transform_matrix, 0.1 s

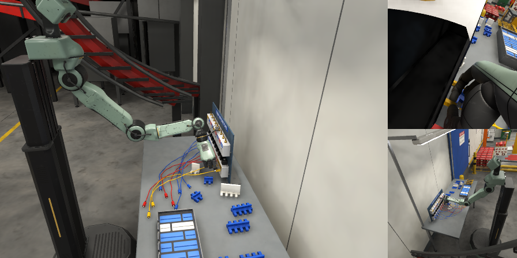R 763 -130 58, 27 11 -96, -8 -99 -14, 0, tips 21 43 129, 26 67 132, 8 54 76, -14 51 68. Base. Camera 388 -1327 885, 19 88 -43, 98 -21 1
matrix: 0.959 -0.081 0.272 0.763 -0.116 -0.987 0.114 -0.130 0.260 -0.141 -0.955 0.058; gripper: 0.000; thumb: 0.021 0.043 0.129; index: 0.026 0.067 0.132; middle: 0.008 0.054 0.076; ring: -0.014 0.051 0.068
base: 0.000 0.000 0.000

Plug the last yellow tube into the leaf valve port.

matrix: 0.962 -0.094 0.258 0.771 -0.128 -0.985 0.116 -0.129 0.243 -0.144 -0.959 0.059; thumb: 0.025 0.067 0.114; index: 0.030 0.043 0.114
